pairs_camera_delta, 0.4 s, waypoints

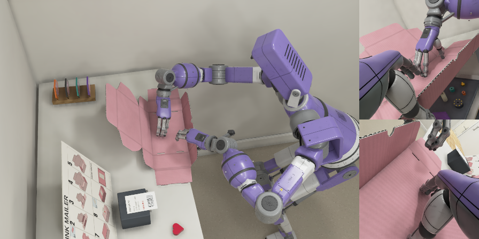R -79 21 2009, -23 67 71, 13 74 -66, 96, tips 15 -13 122, 21 105 124, 4 107 126, -12 107 122. L 45 93 1894, -29 32 90, 81 58 6, 83, tips 15 2 124, 21 -96 126, 4 -96 126, -12 -97 122. Base. Camera 1559, 1 -65 -76

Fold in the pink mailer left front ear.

R: position x=+1 y=+7 z=+9 rotation rx=+0.2 ry=+0.8 rz=-0.5 grip=-7 thumb thumb_x=+6 thumb_y=+5 thumb_z=+1 index index_x=+1 index_y=+0 index_z=+0 middle middle_x=+0 middle_y=-5 middle_z=+1 ring ring_x=+0 ring_y=-1 ring_z=+0 | L: position x=-37 y=+35 z=-37 rotation rx=+1.7 ry=+2.0 rz=-10.4 grip=+13 thumb thumb_x=+0 thumb_y=+10 thumb_z=-1 index index_x=+0 index_y=-10 index_z=-1 middle middle_x=+0 middle_y=-10 middle_z=+0 ring ring_x=+0 ring_y=-10 ring_z=+0 | base forward=+0 left=+0 turn_left=+0.0
